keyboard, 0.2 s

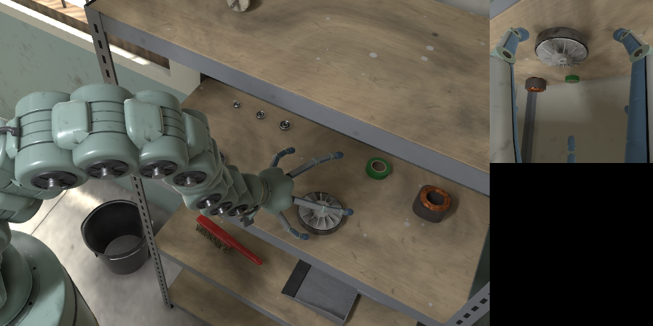R 182 873 609, 65 61 45, 8 -64 76, 182, tips 0 -107 188, 101 -33 188, 62 86 188, -63 86 188, -101 -33 188. Camera 984, 3 79 62, 100 -3 0

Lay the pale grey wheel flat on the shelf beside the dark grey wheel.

> d14 s9 x1
